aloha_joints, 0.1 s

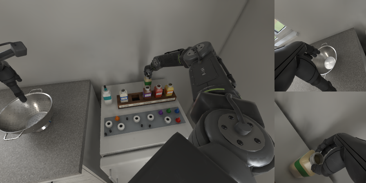R joints 88 61 -132 55 119 -18 -2, 569 -566 122, -1 0 -100, 97 -24 -1, 24, tips 12 20 104, 20 56 105, 5 56 105, -8 34 51, -18 34 47. L joints 135 23 -116 107 -90 66 -98, 509 31 448, 0 0 -100, -100 0 0, 81, tips 13 10 103, 18 -89 104, 3 -90 105, -11 -90 102, -24 -88 86. Torso joints 872. Base. Head -42 47. Camera 113 -55 692, 51 -45 -73, -67 -75 0
[2.351, 0.402, -2.018, 1.864, -1.563, 1.160, -1.708, 1.00, 0.013, 0.010, 0.103, 0.018, -0.089, 0.104, 0.003, -0.090, 0.105, -0.011, -0.090, 0.102, -0.024, -0.088, 0.086, 1.533, 1.060, -2.297, 0.955, 2.073, -0.319, -0.027, 0.30, 0.012, 0.020, 0.104, 0.020, 0.056, 0.105, 0.005, 0.056, 0.105, -0.008, 0.034, 0.051, -0.018, 0.034, 0.047, 0.872, 0.000, 0.000, 0.000, -0.728, 0.819]

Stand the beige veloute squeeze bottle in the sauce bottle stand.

[2.351, 0.401, -2.017, 1.862, -1.562, 1.160, -1.709, 1.00, 0.013, 0.010, 0.103, 0.018, -0.089, 0.104, 0.003, -0.090, 0.105, -0.011, -0.090, 0.102, -0.024, -0.088, 0.086, 1.690, 0.982, -2.600, 1.034, 1.699, -0.254, 0.689, 0.11, 0.014, 0.037, 0.099, 0.019, 0.048, 0.103, 0.005, 0.047, 0.101, -0.008, 0.034, 0.049, -0.017, 0.034, 0.045, 0.872, 0.000, 0.000, 0.000, -0.726, 0.818]
